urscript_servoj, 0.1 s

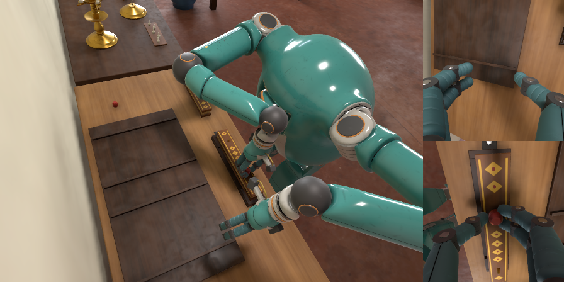R joints 113 13 -72 109 -95 95 -59, 283 129 71, 6 1 -100, 100 -2 6, 12, tips 0 -15 146, 12 14 146, -12 14 147. L joints 76 113 -45 134 -78 57 -129, 428 295 149, 35 -22 -91, -94 -8 -34, 58, tips 0 38 145, 12 -37 146, -12 -37 146. Torso joints 399. Base. Camera 644 445 793, -33 -51 -80, -91 41 11
servoj([1.9780, 0.2232, -1.2526, 1.9099, -1.6662, 1.6597, -1.0277]) # right
rq_move(230) # right
set_thumb([0.000, -0.015, 0.146]) # right
set_index([0.012, 0.014, 0.146]) # right
set_middle([-0.012, 0.014, 0.147]) # right
servoj([1.3178, 1.9703, -0.7935, 2.3324, -1.3672, 1.0009, -2.2583]) # left
rq_move(137) # left
set_thumb([0.000, 0.038, 0.145]) # left
set_index([0.012, -0.037, 0.146]) # left
set_middle([-0.012, -0.037, 0.146]) # left
set_torso([0.399])
set_base([0.000, 0.000, 0.0000])

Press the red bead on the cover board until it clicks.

servoj([1.9758, 0.2217, -1.2572, 1.9102, -1.6717, 1.6586, -1.0263]) # right
rq_move(255) # right
set_thumb([0.000, -0.008, 0.143]) # right
set_index([0.012, 0.010, 0.145]) # right
set_middle([-0.012, 0.009, 0.145]) # right
servoj([1.3177, 1.9690, -0.7935, 2.3317, -1.3677, 1.0017, -2.2581]) # left
rq_move(136) # left
set_thumb([0.000, 0.039, 0.145]) # left
set_middle([-0.012, -0.038, 0.146]) # left
set_base([0.000, 0.000, -0.0001])
